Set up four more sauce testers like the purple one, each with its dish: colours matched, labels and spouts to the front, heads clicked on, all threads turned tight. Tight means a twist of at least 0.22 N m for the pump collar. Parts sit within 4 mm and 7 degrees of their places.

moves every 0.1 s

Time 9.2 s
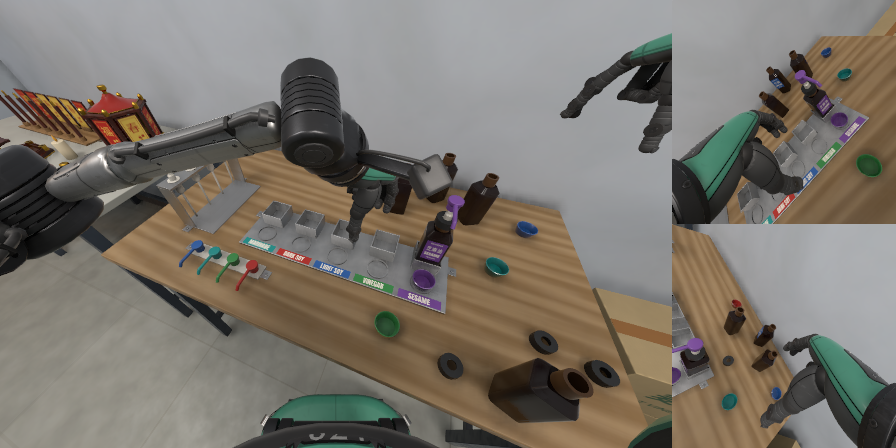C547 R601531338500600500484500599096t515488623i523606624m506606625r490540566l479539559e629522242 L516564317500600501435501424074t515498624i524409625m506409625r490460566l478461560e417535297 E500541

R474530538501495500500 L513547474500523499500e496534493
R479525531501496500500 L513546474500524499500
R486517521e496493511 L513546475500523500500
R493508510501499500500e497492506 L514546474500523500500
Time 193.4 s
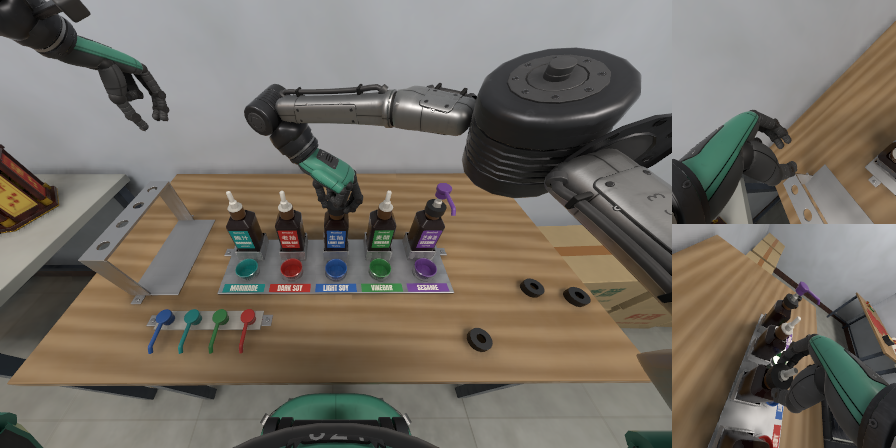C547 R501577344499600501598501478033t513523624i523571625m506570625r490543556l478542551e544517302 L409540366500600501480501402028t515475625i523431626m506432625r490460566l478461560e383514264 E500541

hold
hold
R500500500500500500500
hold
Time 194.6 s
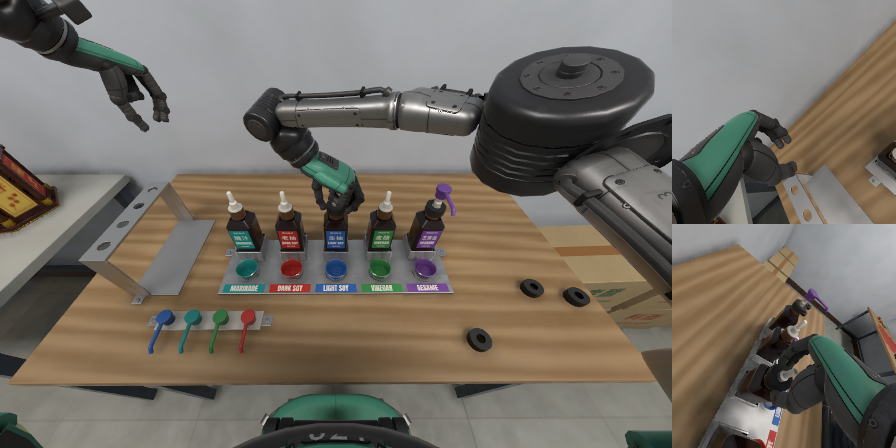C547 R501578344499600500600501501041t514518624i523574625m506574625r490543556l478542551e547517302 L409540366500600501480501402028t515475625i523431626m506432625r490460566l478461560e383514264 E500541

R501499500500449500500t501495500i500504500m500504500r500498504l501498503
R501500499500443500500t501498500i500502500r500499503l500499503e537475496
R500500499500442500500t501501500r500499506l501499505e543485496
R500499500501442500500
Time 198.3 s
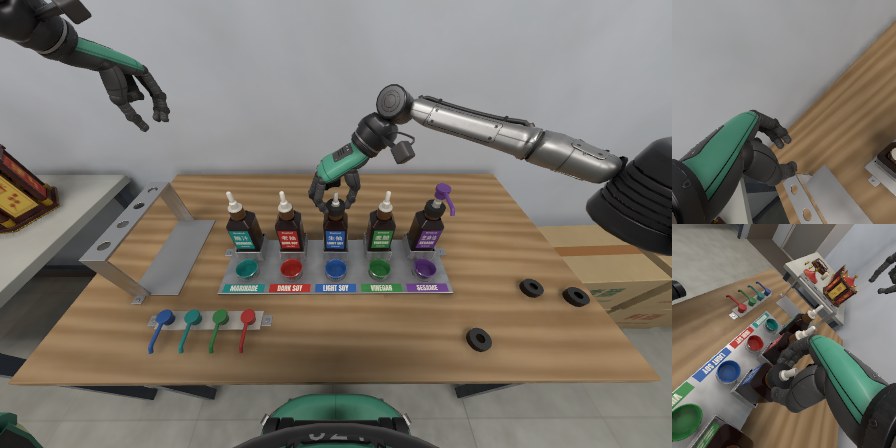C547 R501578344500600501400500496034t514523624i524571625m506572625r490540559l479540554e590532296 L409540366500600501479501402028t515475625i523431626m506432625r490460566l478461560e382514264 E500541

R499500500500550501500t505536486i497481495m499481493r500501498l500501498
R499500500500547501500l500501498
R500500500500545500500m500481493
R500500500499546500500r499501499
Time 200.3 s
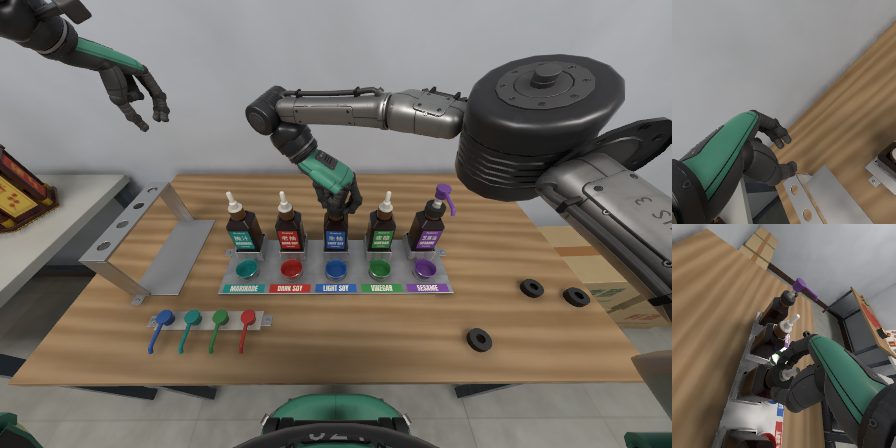C547 R501578344499600500597501475033t515523624i524571625m506572625r490543556l478542551e543518301 L409540366500600501480501402028t515475625i523431626m506432625r490460566l478461560e382514263 E500541

Rt503526492i498486497m500487496
hold
hold
R501499499
hold
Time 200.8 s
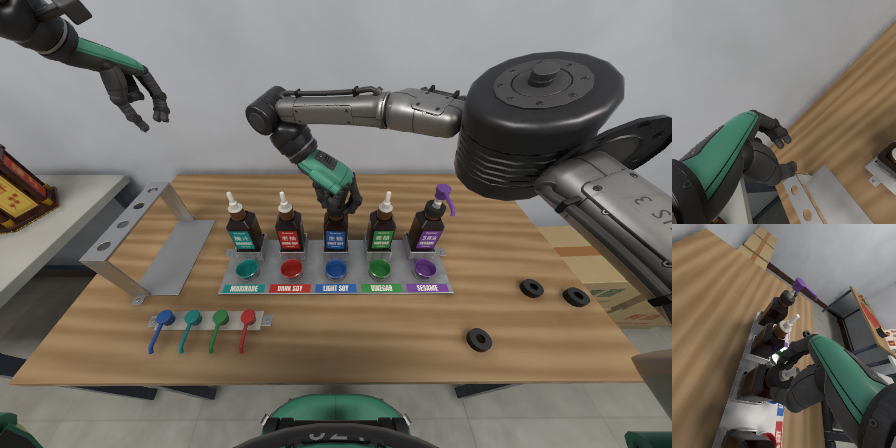C547 R501578344499600500597500475034t515523624i524571625m507572625r490543556l478542551e542518301 L409540366500600501480501402028t515475625i523431626m506432625r490460566l478461560e382514264 E500541

hold
Rt502525492i498487496m499487496
R500499499500499500500t501512497i499494498m500494498
Rt500499500i500500501m501500500
R500498499500498500500i500501500m500501500
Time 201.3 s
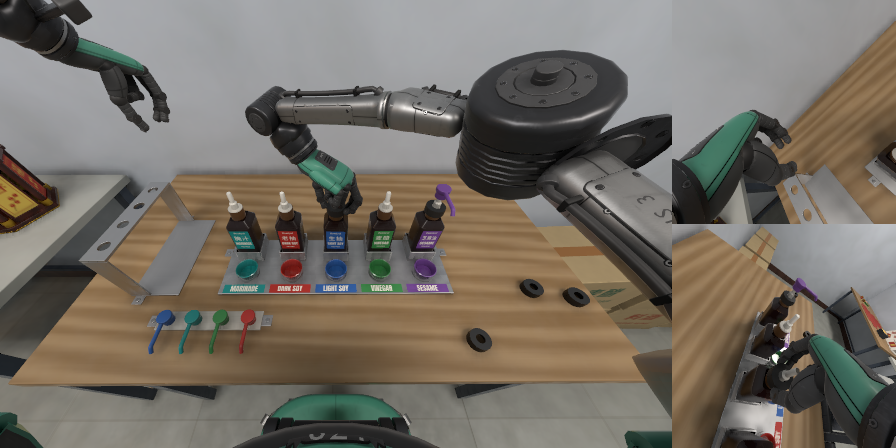C547 R501578344499600500597501476037t515520624i524572626m507573625r490543556l478542551e543518301 L409540366500600501480501402028t515475625i523431626m506432625r490460566l478461560e382514264 E500541

R501499500500496500500t500499500i500502500m500502500
R501500500500486500500t500499500i500502500m500502500e509502502
R500499500500474500500t500498500i500503500m500503500
R500499499500460500500t500496500i500504500m500503500r500499502l500499501e521483500
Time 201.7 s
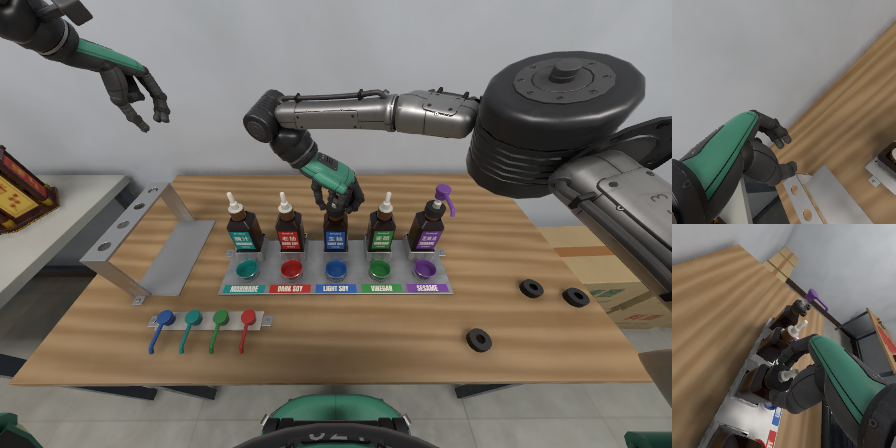C547 R501578344500600500600501502042t515518624i524575626m507576625r490543556l478542551e546518302 L409540366500600501480501402028t515475625i523431626m506432625r490460566l478461560e382514264 E500541

R501499499501449500500i500503500r500498506l501498505
R501500499500443500500t500499500i500501500r500498504l500499504e536476497
R501500499500442500500m499500500r500497504l500499503
R500500499500442500500r500498504l500500502
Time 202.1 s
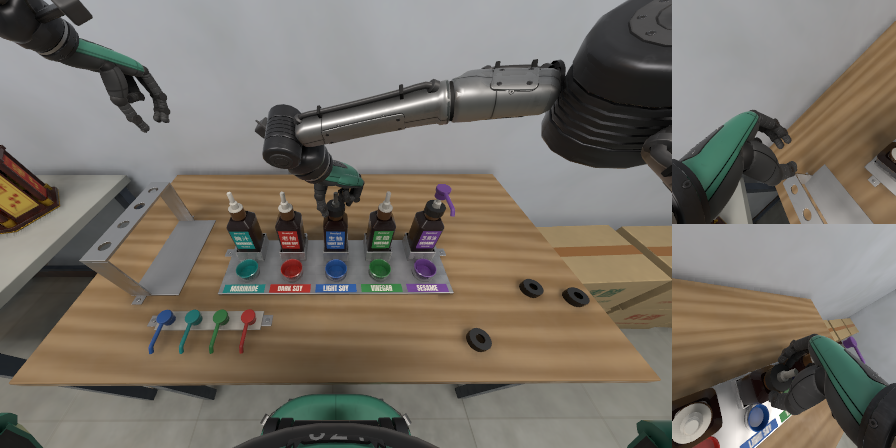C547 R501578344500600500576500565046t515516624i524577626m507577625r490541561l478540555e560508301 L409540366500600501480501402028t515475625i523431626m506432625r490460566l478461560e382514264 E500541

R500500499500442501500
R500500499500442501500l501500502
R501499499500442500500r500501502e551503486
R501500499500442500500l500500502
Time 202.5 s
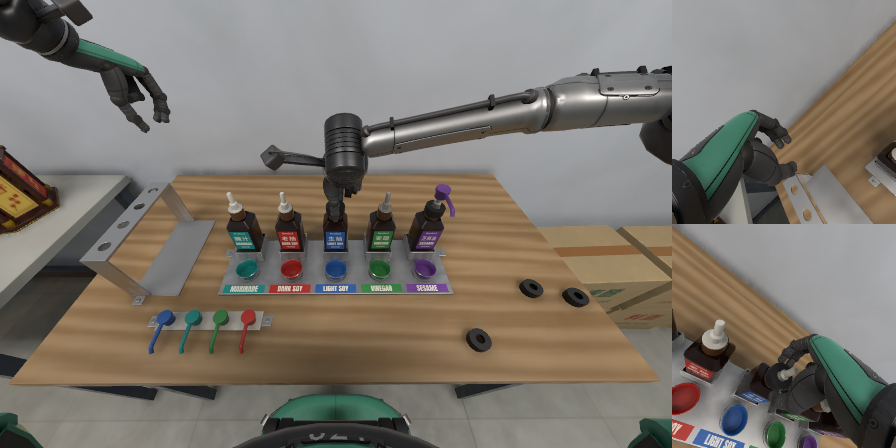C547 R501578344500600500493500600046t515517624i524577626m506577625r490540565l479540558e580508297 L409540366500600501480501402028t515475625i523431626m506432625r490460566l478461560e382514264 E500541

R501500500500443501500e541506483
R501501500500448501500
R500499501500454501500
R500500501500458501500l501499501
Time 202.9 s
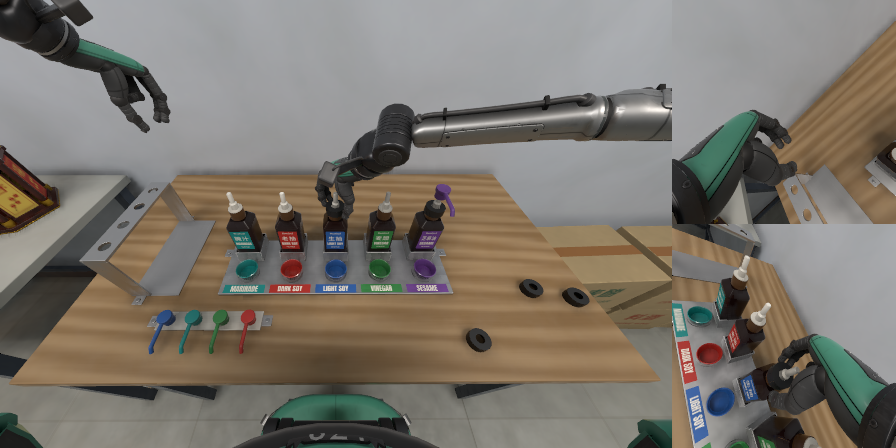C547 R501578344500600501429499571046t515517624i524577626m506577625r490540566l478540559e593511292 L409540366500600501480501402028t515475625i523431626m506432625r490460566l478461560e382514264 E500541

R500500501500460501500
R500500501500460501500e503531504
R500499501500457500500e496545508
R501500501500452500500e485550512
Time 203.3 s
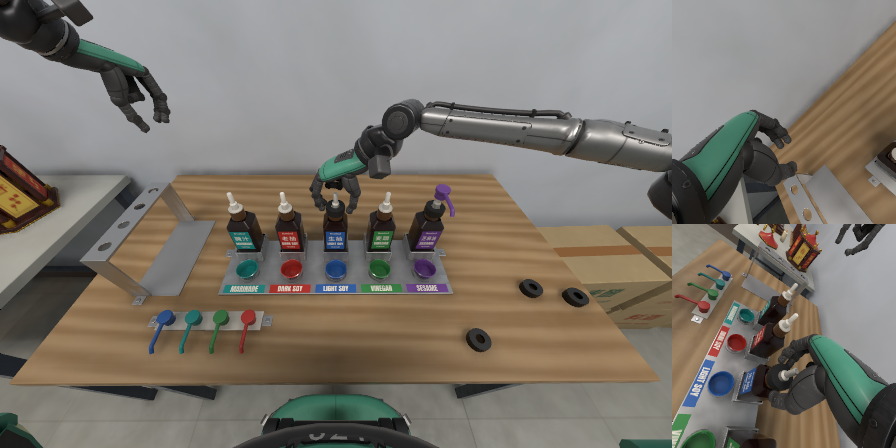C547 R501578344500600501402499520046t515517624i524577626m506577625r490540566l479539560e595523293 L409540366500600501480501402028t515475625i523431626m506432625r490460566l478461560e382514264 E500541

R501501500500446500500
R500501500500443500500
R499499500500445500500
R499499500500454500500
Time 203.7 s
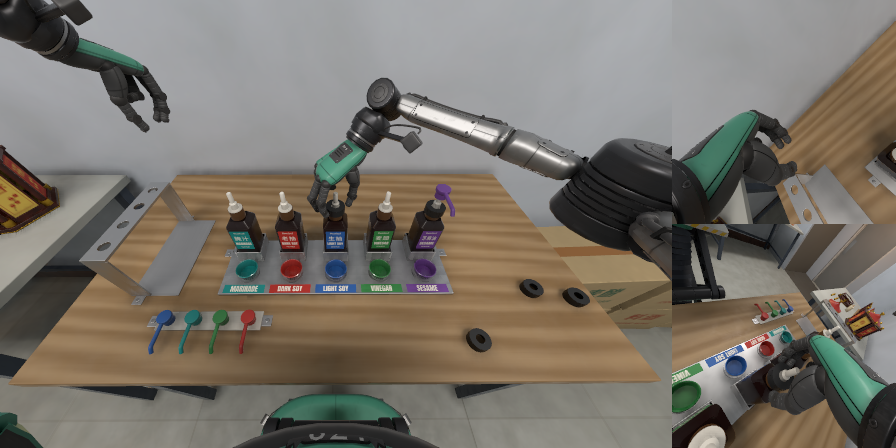C547 R501578344498600500415499447046t515517624i524577626m506577625r490540566l479539560e580534299 L409540366500600501480501402028t515475625i523431626m506432625r490460566l478461560e382514264 E500541

R499499500500466499500
R500500500501482499500
hold
hold
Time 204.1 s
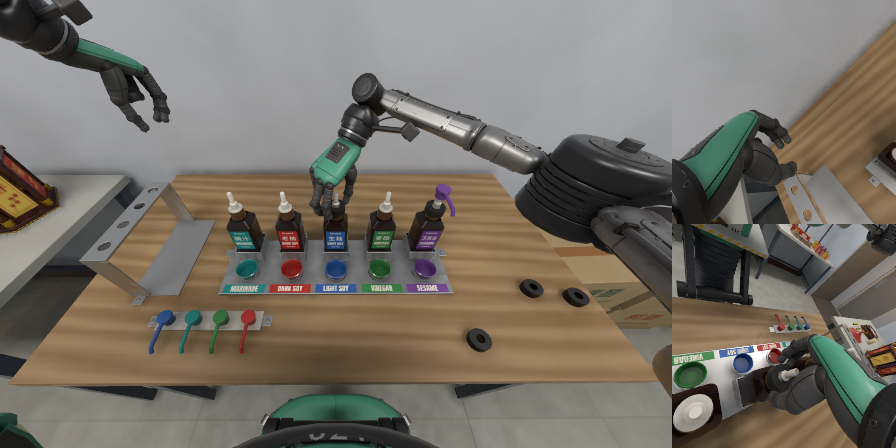C547 R501578344498600501430499429046t515517624i524577626m506577625r490540566l479539560e571534302 L409540366500600501480501402028t515475625i523431626m506432625r490460566l478461560e382514264 E500541

R501499500500500499500
hold
hold
hold
Rt500501500i500498500m500499500
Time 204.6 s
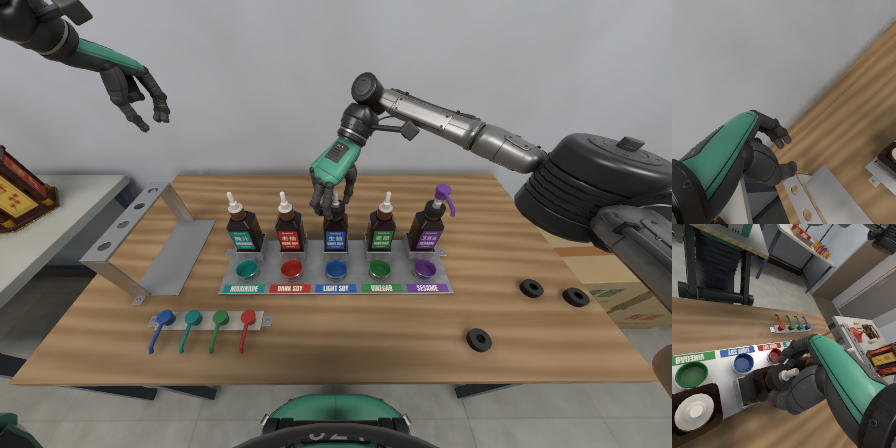C547 R501578344499600501430500429046t515517624i524577626m506577625r490540566l479539560e570534302 L409540366500600501480501402028t515475625i523431626m506432625r490460566l478461560e382514264 E500541

R500500500500501500500t500507500i500492500m500494500
R500500500500502500500t500512500i500489500m500488500e502497500
R500500500500502500500t500509499i499495499m500496499l500500499
R500500500500502500500t502521494i498491497m500492496r500500497l500500498
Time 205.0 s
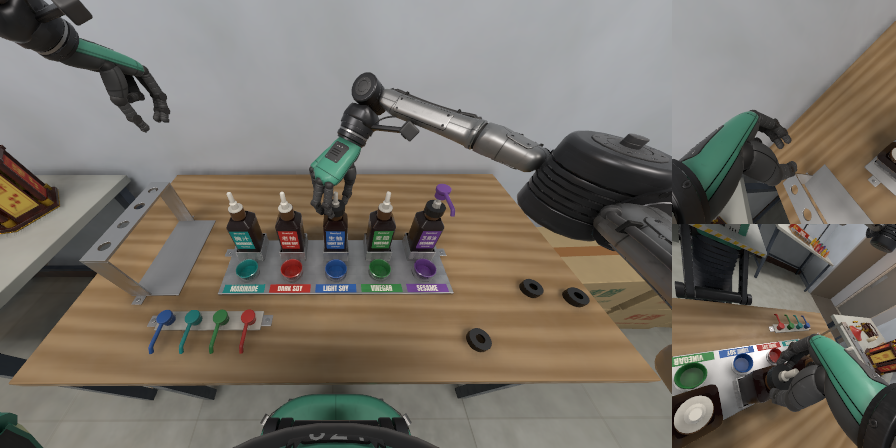C547 R501578344499600501428500430036t515521625i524571626m506572626r490540566l479539560e571533302 L409540366500600501480501402028t515475625i523431626m506432625r490460566l478461560e382514264 E500541

R501500500500504500500t503535487i498484495m500485494l501500497
R500500500500513500500t504537486i498482495m499483494r500500497
R500499499500526500500t504537485i498480494m499480493r500500497l501501497
R500500499500541500500r500500497e542498487
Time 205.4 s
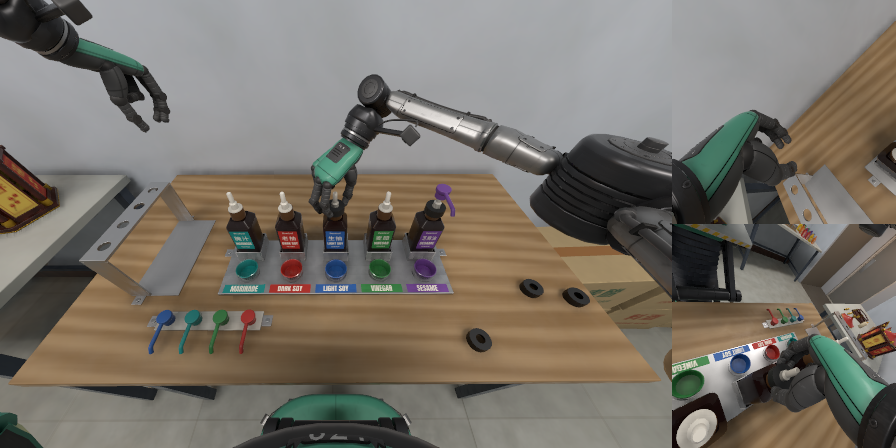C547 R501578344500600500417500445033t515524624i524571625m506573625r490540562l479539556e577534301 L409540366500600501480501402028t515475625i523431626m506432625r490460566l478461560e383514264 E500541

R501500500501551500500i497480494r500500497l500500498
R501500500500554501500r500500497l500500498
R500500499500553501500e534484483
R500500499500550501500r500501498l500501498
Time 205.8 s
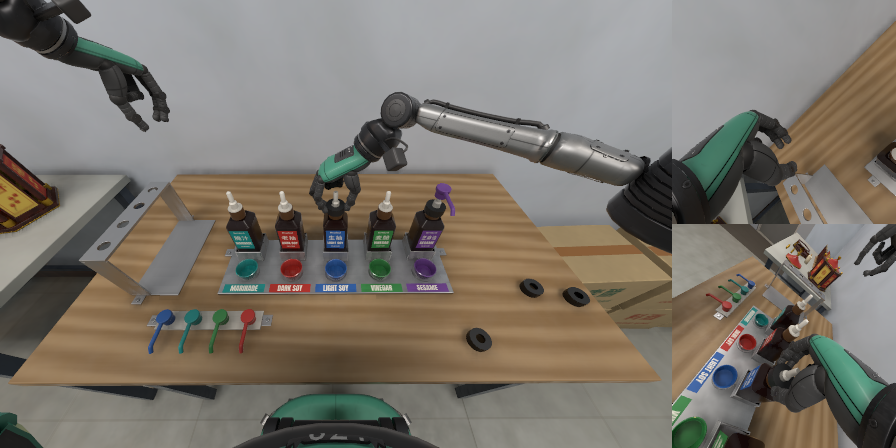C547 R501578344500600501401500514033t515524624i524571625m506573625r491540559l479540553e593529294 L409540366500600501480501402028t515475625i523431626m506432625r490460566l478461560e382514264 E500541

R500500500500547500500
R500500500500545500500
R500500500500546500500r499501499l500501499
R500500501500547500500
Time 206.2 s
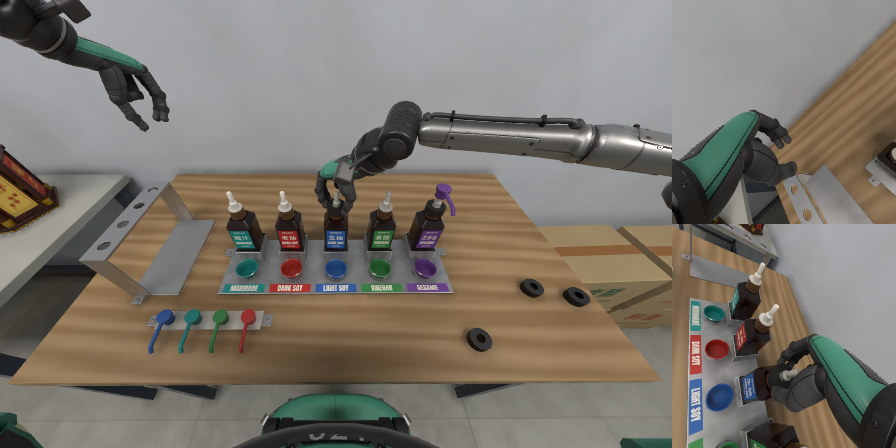C547 R501578344500600501429499571033t515524624i524571625m506573625r490541557l479541552e596522292 L409540366500600501480501402028t515475625i523431626m506432625r490460566l478461560e382514264 E500541

R500500501500550500500
R500500501500555500500r500501499l500501499
R500500501500558500500
R500500501500559500500e452499519
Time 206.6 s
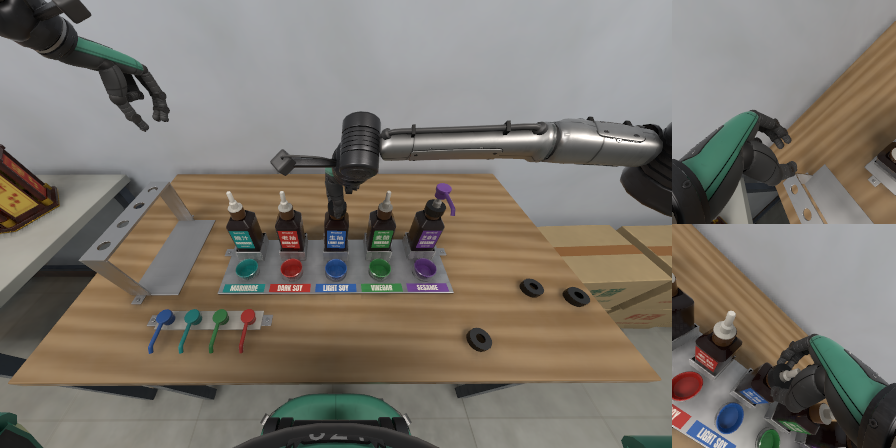C547 R501578344499600501496499600033t515524624i524571625m506572625r490542556l478542551e586521297 L409540366500600501480501402028t515475625i523431626m506432625r490460566l478461560e382514264 E500541

R500500501499559500500
R499500500499559500500e448503513
R499500499499559499500e445496509
R500500499499558499500e447482503
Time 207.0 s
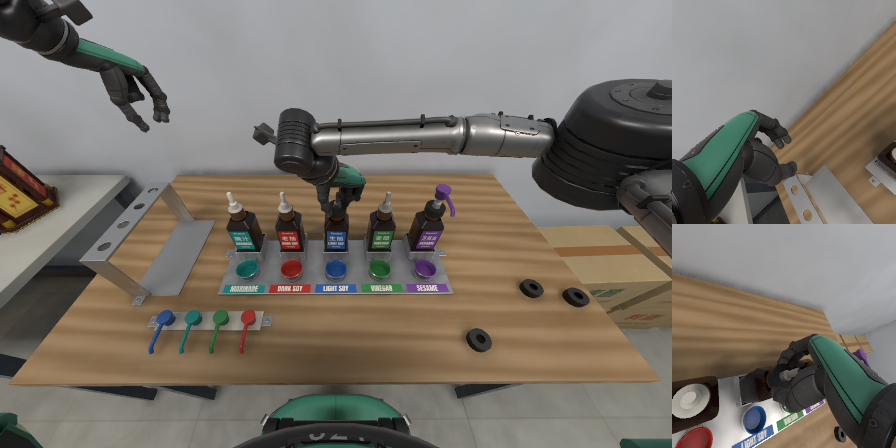C547 R501579344499600500571501570033t515524624i524571625m506572625r490542556l478542551e565521303 L409540366500600501480501402028t515475625i523431626m506432625r490460566l478461560e382514264 E500541

R500500499500558499500e448477498
R500499500500558500500
R500499500500552500500e466508498
R501500500500542500500e473506498
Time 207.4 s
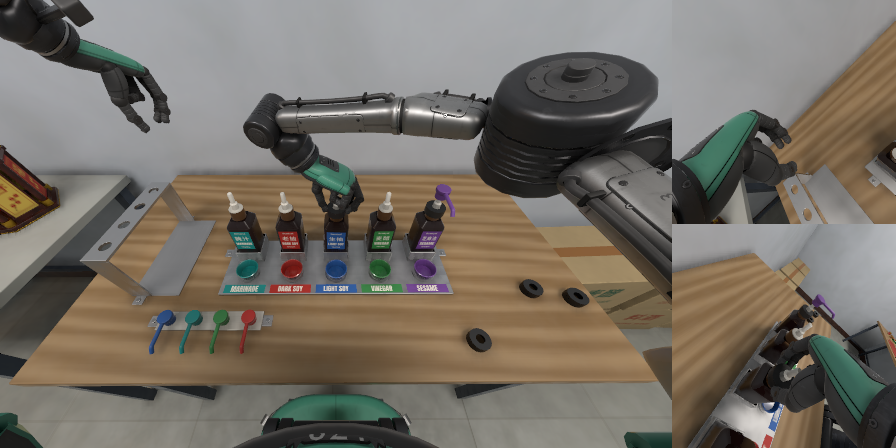C547 R501579344499600500600501499033t515524624i524571625m506572625r490542556l478542551e547518302 L409540366500600501480501402028t515475625i523431626m506432625r490460566l478461560e383514264 E500541

R501499500500526500500
R501499500500511500500
R501499500500503500500
hold
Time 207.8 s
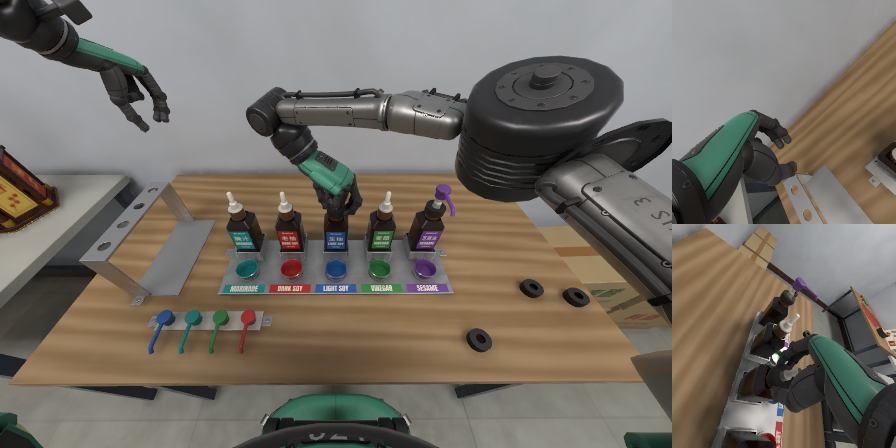C547 R501579344499600500597501475033t515524624i524571625m506572625r490542556l478542551e543518302 L409540366500600501480501402028t515475625i523431626m506432625r490460566l478461560e382514264 E500541

Rt504535486i498481494m500481493r500501500
R500499500500499500500t502518495i499491498m500491497
Rt500499500i499500500m499500500r500499500
R500499499500498500500i500501500m500501500r500499500
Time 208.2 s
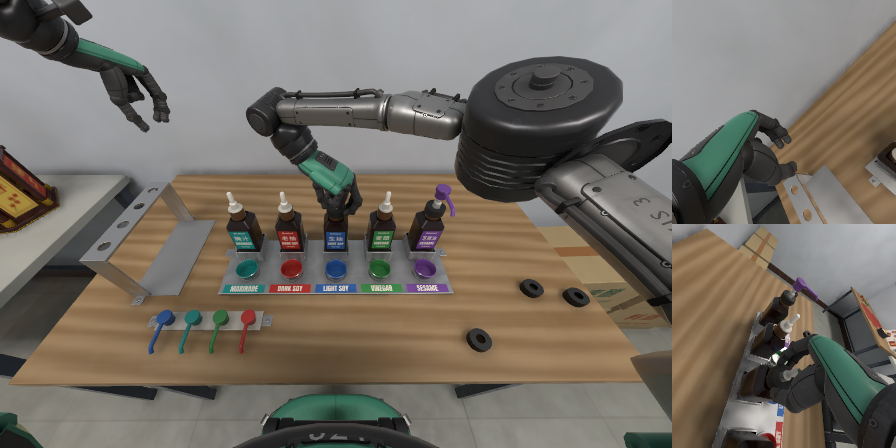C547 R501579344499600500597501475036t515521624i524571625m505573625r490542556l478542551e543518302 L409540366500600501480501402028t515475625i523431626m506432625r490460566l478461560e382514264 E500541

R500499499500498500500t500499500i500502500m500502500
R501500499500491500500i500502500m500502500
R501500500500480500500t500498500i500503500m500503500e513500502
R500499500500466500500t500494500i500505500m500504500r500498502l500499501e518489501
